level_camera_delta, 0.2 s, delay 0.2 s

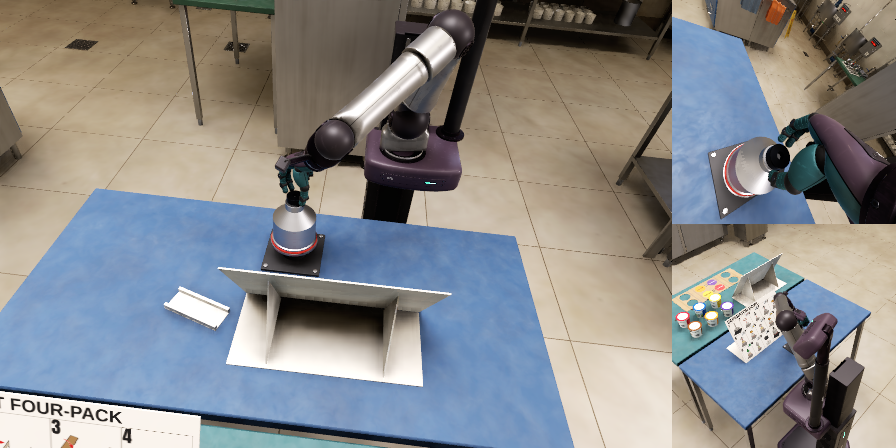R -49 689 831, 0 100 -1, -59 1 81, 46, tips 15 16 125, 24 77 126, 6 77 125, -10 41 62, -22 39 56. Base. Camera 893, 5 68 73, 100 -7 0

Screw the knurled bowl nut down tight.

R501501500500388501499t499500500i500500500m500500500r500499504l500500503 B500500500
